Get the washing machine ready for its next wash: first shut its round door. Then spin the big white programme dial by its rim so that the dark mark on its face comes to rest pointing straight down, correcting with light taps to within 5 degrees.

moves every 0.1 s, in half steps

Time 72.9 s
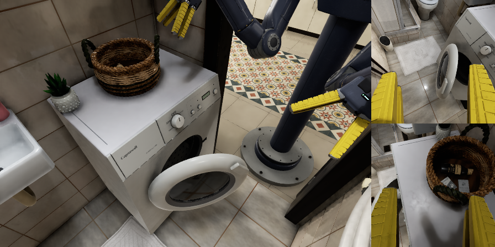C547 R483575438442574468456504590110e575594444 L574596332428567482455475586110e643613402

hold
R510506489499504497500
R523516473495510496500e522520506
R541528453491516491500e528542524
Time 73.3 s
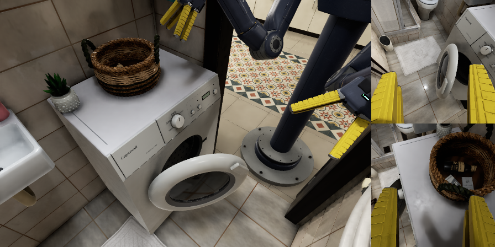C547 R486578434442575469461507592110e578596444 L574596332428567482455475586110e643613403

R554538439488520488500e533552533
R561542429488522488500e534550536
R564546428488520488500e538542527
R565548431490516489500e533538529
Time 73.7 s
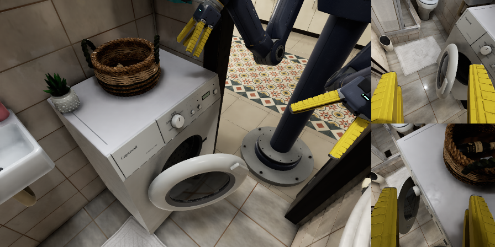C547 R500587419444578472477518596110e585606451 L574596332428567482455475586110e643613402

R566548429489514490500e528536530
R565548431491512491500e523532531
R565550431491510491500e527526523
R564550433493508492500e523524522
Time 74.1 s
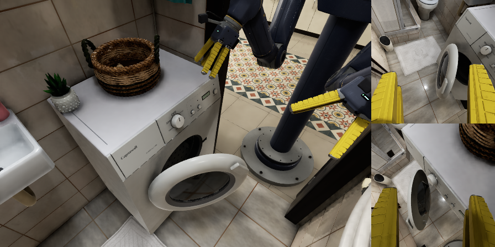C547 R514598404446579472488525596110e592613457 L574596332428567482455475586110e643613402

R566550434494506493500e515522525
R565552435494502495500e523518517
R564552437495500496500e522516515
R565554435497498497500e515514516
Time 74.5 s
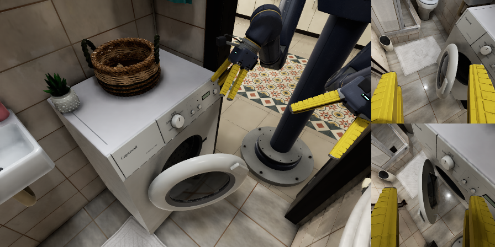C547 R529609389448580471491528596110e597617460 L574596332428567482455475586110e643613402

R562556436496496498500e508512517
R564558437496494498500e515510511
R563556439498492499500e509508509
R563556439500488500500e509506504
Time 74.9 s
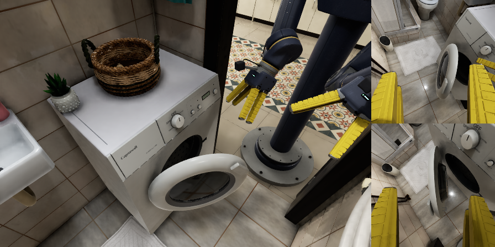C547 R543622375449580469487529595110e599619463 L574596332428567482455475586110e643613403

R561560440501486503500e502504505
R561560440501484503500e504502502
R558562441503482503500e496498498
R561564440505480504500e498496495
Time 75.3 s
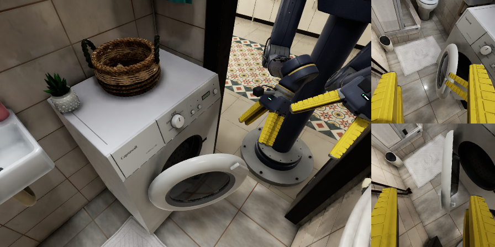C547 R556636362451580465476526594110e600619463 L574596332428567482455475586110e643613403

R556566440504478506500e493494492
R555566442504476506500e503494488
R552570445506472507500e499490484
R550574444507470510500e496486480
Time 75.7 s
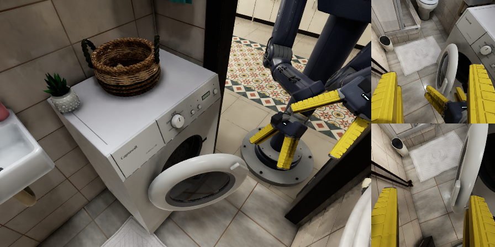C547 R567649351453579461461521590110e600617459 L574596332428567482455475586110e643613403

R543578445507468510500e496484476
R537578449508466510500e496480472
R527580451508464510500e493474468
R512582459508464510500e489472466
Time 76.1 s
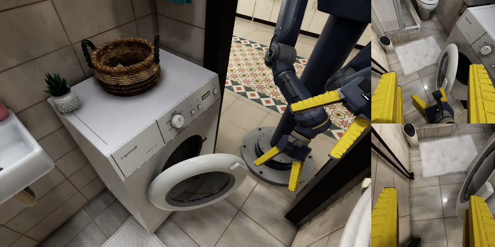C547 R576669339457578455437509577110e599612452 L574596332428567482455475586110e643613403

R497578468508464510500e488468464
R484566477507468510500e486470467
R477548487506476507500e489476477
R480526495505484504500
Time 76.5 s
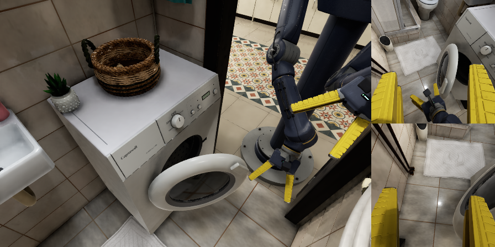C547 R573683335461578451422500563110e598606445 L574596332428567482455475586110e643613403

R490508498
hold
hold
R499500502
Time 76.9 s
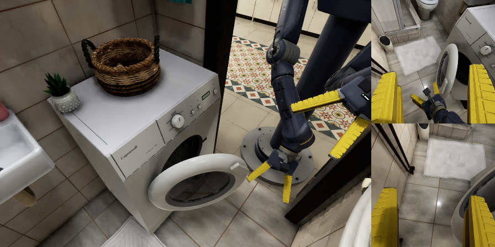C547 R572683335462578451421500561110e597605444 L574596332428567482455475586110e643613403

R495506515
R489514533e497532540
R483516552497506501500
R477510564497516501500
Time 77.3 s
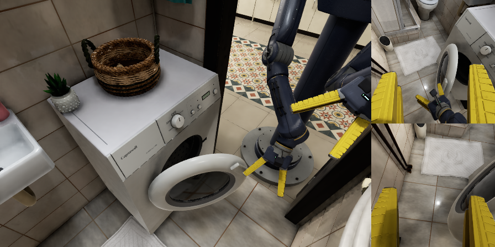C547 R570685341461578451422500563110e596611452 L574596332428567482455474586110e643613402

R469506572498522504500
R466504573498524504500
R465502570497526503500e486526555
R460500567497526503500e484520550
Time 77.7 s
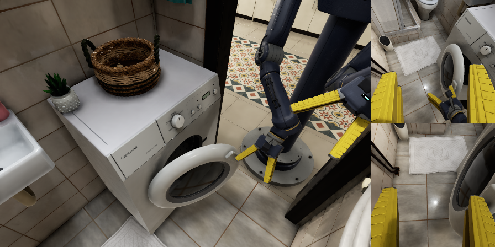C547 R562686359450576458436500577110e593619466 L574596332428567482455474586110e643613402

R456500566498526504500e486518544
R455500563498526504500e489514539
R452502561498526504500e489512533
R448500560498526504500e488508530
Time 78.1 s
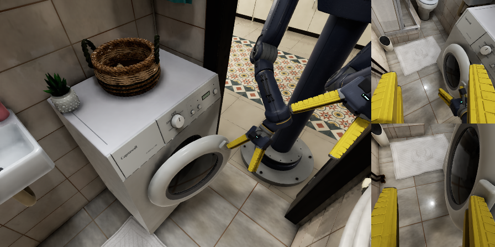C547 R554686371443575466450501586110e590622475 L574596332428567482455474586110e643613402

R447500557500526504500e489506524
R449502553501526503500e489504519
R451500548499524502500e489502515
R456500539498520504500e488500512
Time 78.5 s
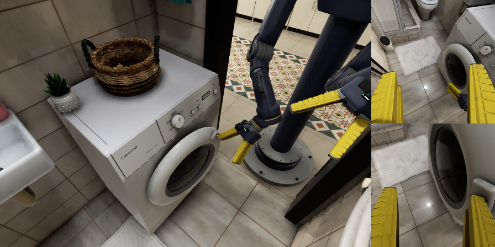C547 R541686384435573478469501595110e588623480 L574596332428567482455474586110e643613402

R463500533501516503500
R470500528501514503500
R478498519499510502500
R488498512500508500500
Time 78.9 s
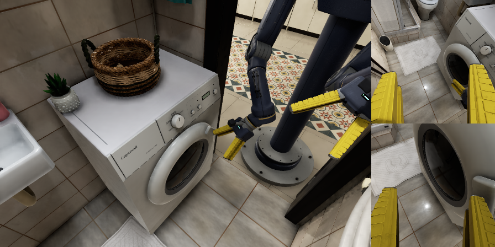C547 R535686389433572484477500597110e586623482 L574596332428567482455475586110e643613402

R503482493502502501500
R522468472504498502500
R529460465504496502500
R529464467504496500500e500490476
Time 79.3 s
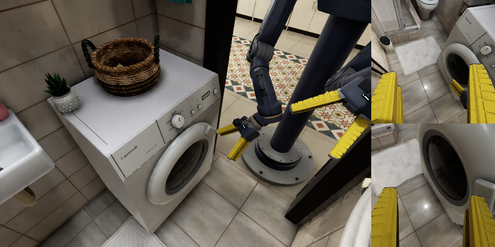C547 R540679384432572485476498597110e587622478 L574596332428567482455475586110e643613402

R517478482
R506492492
hold
R500500500
hold
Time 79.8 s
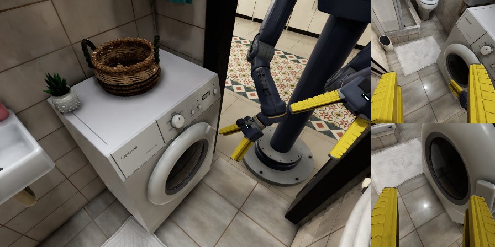C547 R541677382433572485476497597110e586621476 L574596332428567482455475586110e643613403

R496494498500498500500
R484480492502496501500
R467460485505496503500e493492486
R455440479508494502500e495488478
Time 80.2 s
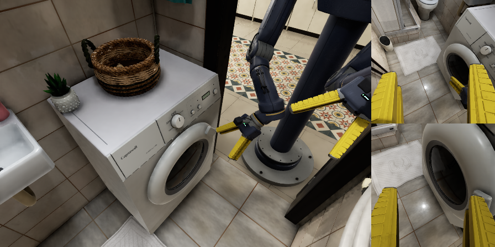C547 R536671380432572485473494596110e585620475 L574596332428567482455475586110e643613402

R445424477509492500500e490484473
R432412480511490501500e486480474
R431408483511488501500e487480472
R432406486510488502500e487478472
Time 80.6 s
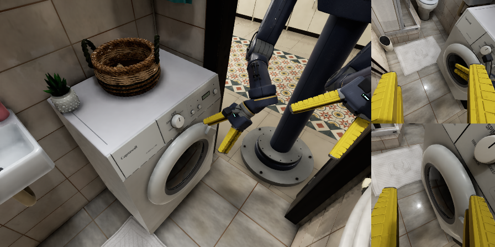C547 R524654376434573485466488593110e582616469 L574596332428567482455475586110e643613402

R439416494510488502500e488480474
R445426499508490502500e489482477
R455442501506492501500e491486481
R469458501504494502500e495490487
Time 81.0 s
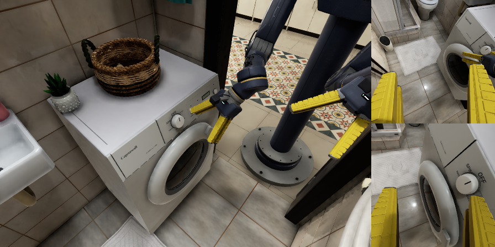C547 R511637375435574484458482589110e580612464 L574596332428567482455475586110e643613402

R485478500502496501500e499494493
R496494500
hold
hold
R478498496
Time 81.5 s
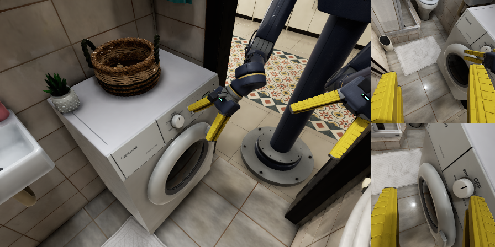C547 R510635375435574483457482588110e579612463 L574596332428567482455475586110e643613403

R454496490
R444494487
R450496488
R455498492
